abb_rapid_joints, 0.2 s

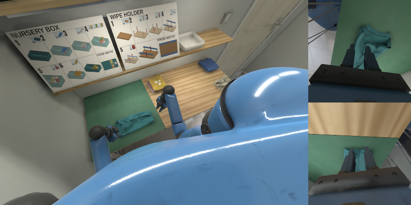R joints 11 -1 107 17 -110 -109, 413 -217 87, -3 29 -96, -97 -23 -4, 26. L joints -7 -17 127 12 -102 -66, 345 137 110, 11 -22 -97, 97 24 5, 27. Torso joints 767. Base. Camera 90 -27 856, 45 -20 -87, -41 -91 0
T_ROB_R: MoveAbsJ [11.0,-1.1,107.4,17.3,-110.2,-109.2], vmax, fine, tool0;
T_ROB_R: g_MoveTo 26.2;
T_ROB_L: MoveAbsJ [-7.0,-16.7,126.6,12.0,-101.7,-66.1], vmax, fine, tool0;
T_ROB_L: g_MoveTo 27.2;
Set_torso [767.1];
Set_base [0.0,0.0,0.0];

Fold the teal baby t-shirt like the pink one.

T_ROB_R: MoveAbsJ [8.6,-0.8,106.6,13.5,-111.2,-115.4], vmax, fine, tool0;
T_ROB_L: MoveAbsJ [-16.8,-17.7,127.3,10.7,-98.3,-48.3], vmax, fine, tool0;
T_ROB_L: g_MoveTo 30.2;
